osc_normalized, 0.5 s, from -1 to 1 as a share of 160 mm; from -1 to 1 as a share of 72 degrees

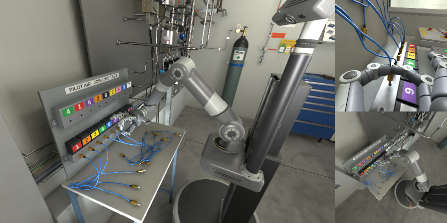R 628 191 846, 14 95 -26, -2 27 96, 0, tips 0 -12 158, 30 94 176, 0 9 160, -30 95 177. Camera 97 750 1353, 36 -82 -45, -90 -43 6

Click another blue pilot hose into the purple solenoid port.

[0.016, -0.049, 0.016, 0.000, 0.000, 0.000, 1.00, 0.000, 0.000, 0.000, 0.000, 0.000, 0.000, 0.000, -0.005, -0.006, 0.000, 0.000, 0.000]
